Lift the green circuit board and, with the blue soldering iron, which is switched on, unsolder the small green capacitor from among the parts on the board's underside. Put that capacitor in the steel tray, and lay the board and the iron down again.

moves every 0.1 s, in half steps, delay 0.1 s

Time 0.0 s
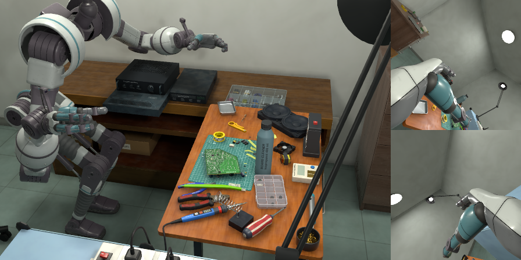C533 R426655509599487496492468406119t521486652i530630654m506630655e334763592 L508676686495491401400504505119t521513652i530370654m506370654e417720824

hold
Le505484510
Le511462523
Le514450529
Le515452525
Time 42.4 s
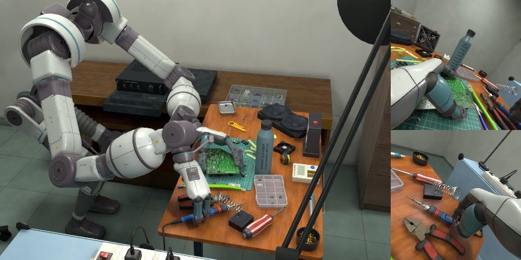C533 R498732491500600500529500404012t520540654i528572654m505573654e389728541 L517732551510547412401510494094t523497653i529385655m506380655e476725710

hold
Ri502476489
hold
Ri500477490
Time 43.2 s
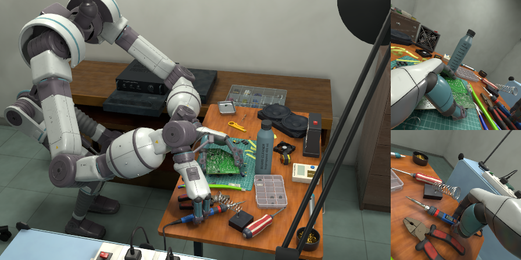C533 R498732491500600500529500404013t520540653i529572654m505574654e389728541 L517732551510547412401510494094t523497653i529385655m506380655e476725710

Ri499478490
Ri496480491m500488494
hold
hold
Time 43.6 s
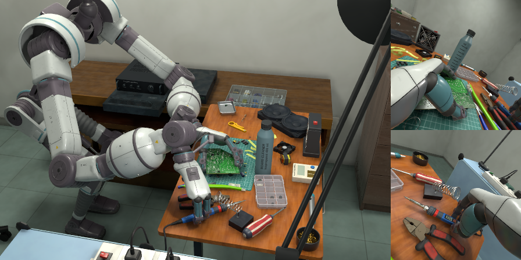C533 R498732491500600500529500404013t521540654i530572654m505573654e389728541 L517732551510547412401510494094t523497653i529385655m506380655e476725710

Ri500477490m501490495
hold
hold
Ri496479491m501488495
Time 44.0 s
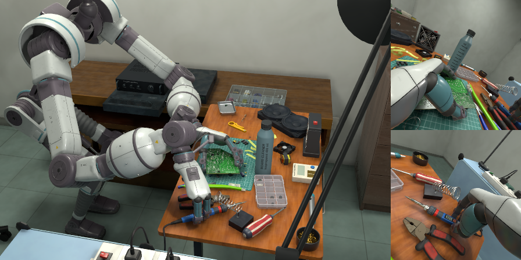C533 R498732491500600500529500404013t521540654i533572654m505574654e389728541 L517732551510547412401510494094t523497653i529385655m506380655e476725710

hold
hold
hold
hold
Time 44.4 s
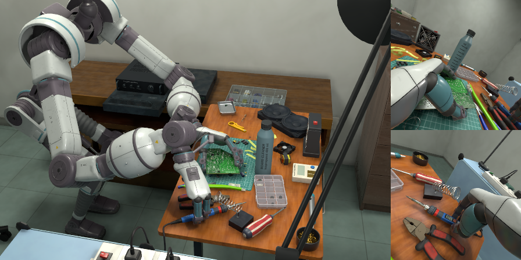C533 R498732491500600500529500404013t521540654i529573654m505573654e389728541 L517732551510547412401510494094t523497653i529385655m506380655e476725710

hold
Rt506535486i500477490m501489495
hold
hold
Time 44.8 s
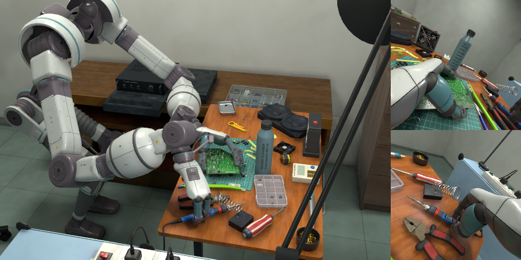C533 R498732491500600500529500404013t521540654i531572654m505573654e389728541 L517732551510547412401510494094t523497653i529385655m506380655e476725710

hold
hold
hold
hold
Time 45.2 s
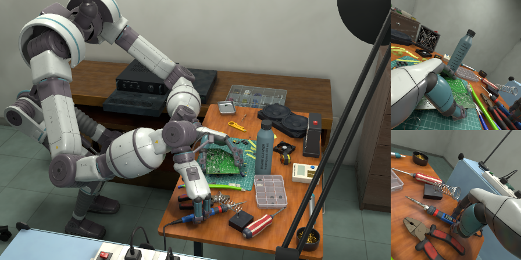C533 R498732491500600500529500404013t522540654i532572654m505573654e389728541 L517732551510547412401510494094t523497653i529385655m506380655e476725710

hold
hold
hold
hold
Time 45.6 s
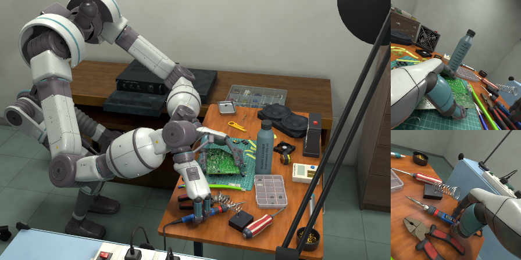C533 R498732491500600500529500404013t522540654i532572654m505573654e389728541 L517732551510547412401510494094t523497653i529385655m506380655e476725710

hold
hold
Rt503518495i498489496m501494498 Lt500491501i499505501m501506501
Rt499500500i500499500m500499500 Lt500499500i500499500m500501500
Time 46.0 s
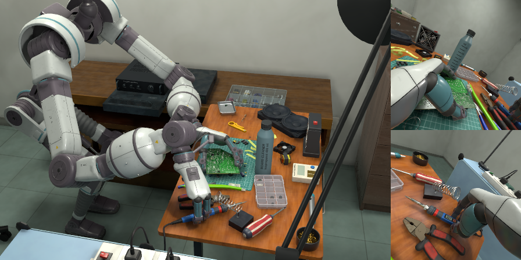C533 R498732491500600500529500404013t522540654i532572654m505573654e389728541 L517732551510547412401510494094t523497653i529385655m506380655e476725710

Rt500499500i500501500m500501500 Lt500501500m500499500
hold
Rt500501500i500501500m500501500 Lt501500500i500498500
Rt500500499i500501500m500501500 Lt500501500m501500500
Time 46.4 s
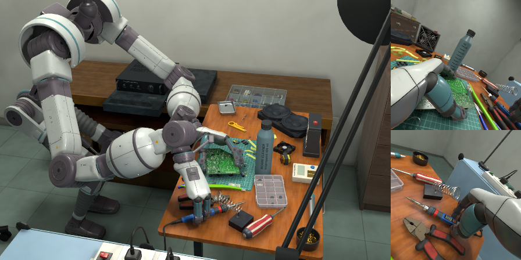C533 R498732491500600500529500404017t521537654i532574655m505575654e389728541 L517732551510547412401510494098t522500653i529384655m505378655e476725710

Rt500496499i501505499m500505499 Lt500505500i500494500m500496500
Rt500493499i499510500m500509500 Lt500509500i500489498m501491500
Rt500495499i498508500m500507500 Lt500511499i500488498m501490500
Rt500498500m501504501 Lt499506499m500495500
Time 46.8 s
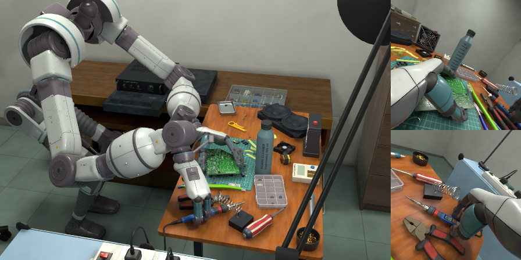C533 R498732491500600500529500404029t521532653i532581654m505581654e389728541 L517732551510547412401510494114t522507653i530375654m506372655e476725710

Rt500501500 Li500499500m500501500
Li500503501m500503500
R500492500 L500494500m500504500
R500478500t500501500 L500482502i500502501
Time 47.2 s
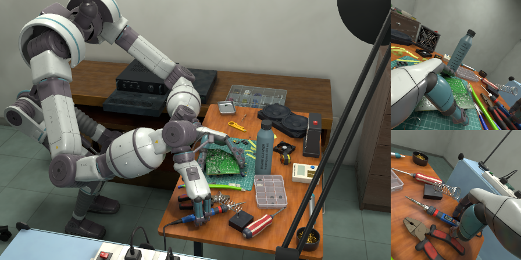C533 R498732491500600500529500404031t521532653i530583654m506584655e389728540 L517732551510547412401510494119t521511652i530372654m506371655e476725710

R496456498 L500464506
R488434493 L499448512e517478509
R478422497496500494500 L499436524e525472519
R474424506487500485500 L498432542e526472536
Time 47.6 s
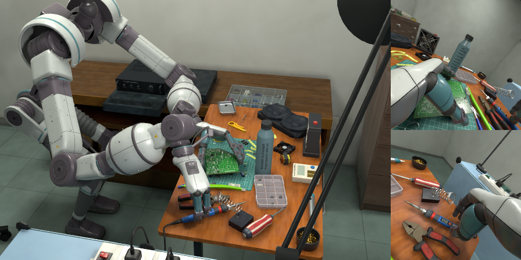C533 R497722490500600499529499404030t521533653i530583654m506584655e390724538 L517724553510547412401510494117t521511652i530374655m506373655e479721712

R475440519479500481500 L497432556e525476548
R479452525475500477500 L498430564e525474554
R480466529473500474500 L498434562e523474553
R482470529474500472500 L497442558e521476551
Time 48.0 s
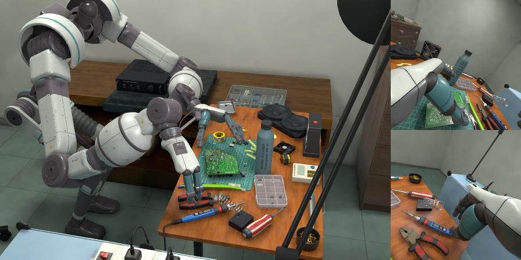C533 R493710493515598485528481406030t521533653i530583654m506584655e380727538 L516710564510547412401510494117t521511652i530374655m506373655e484717723

R482468529474500472500 L497450548e518478541
R482468529474500472500 L498466534e512484529
R482470529473500474500 L499482518e507490516
R484474529473500474500 L500494508
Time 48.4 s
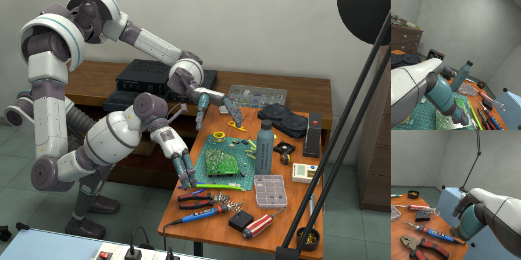C533 R490702498533588467522459412030t521533653i530583654m506583655e370733541 L516701573510547412401510494117t521511652i530374655m506373655e487713729

R487478523477500479500
R491486517485498485500
R495492510491500489500
hold
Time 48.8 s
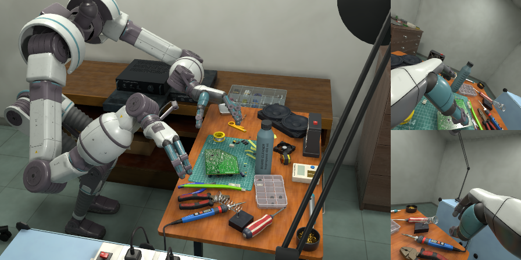C533 R487697502545578456516445418030t521533653i530583654m506583655e363737544 L516701574510547412401510494117t521511652i530374655m506373655e487713729

R500500502
hold
hold
hold
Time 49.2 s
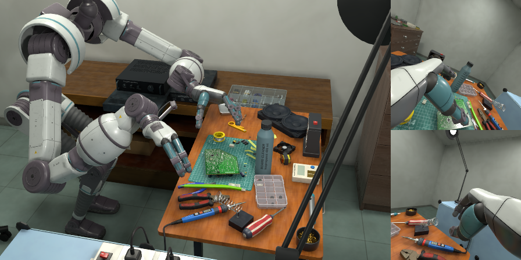C533 R487697503546576455514443419030t521533653i530583654m506583655e363737544 L516701574510547412401510494117t521511652i530374655m506373655e487713729

hold
hold
hold
hold
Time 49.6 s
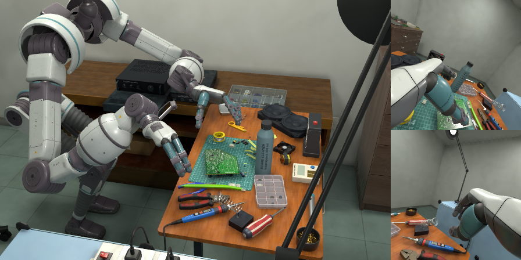C533 R487697503546577455514443419030t521533653i530583654m506583655e363737544 L516701574510547412401510494117t521511652i530374655m506373655e487713729

hold
hold
hold
hold
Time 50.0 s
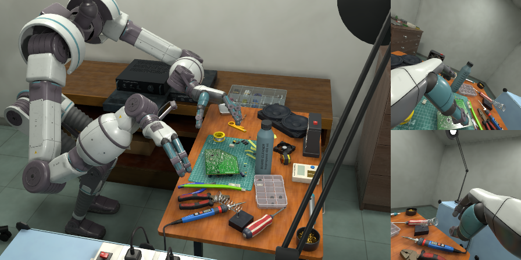C533 R487697503546577455514443419030t521533653i530583654m506583655e363737544 L516701574510547412401510494117t521511652i530374655m506373655e487713729

done
